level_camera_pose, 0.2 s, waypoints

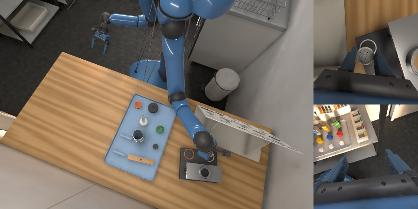R -373 1032 780, -34 71 -62, -88 1 48, 94. L 320 835 27, 43 88 -19, -55 9 -83, 45. Base. Camera 1761, 6 95 32, 100 -6 0
R407758445466571438412501548094 L580709257543588481445509417045 B500500500

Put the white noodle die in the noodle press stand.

L579714253532592479444501417035
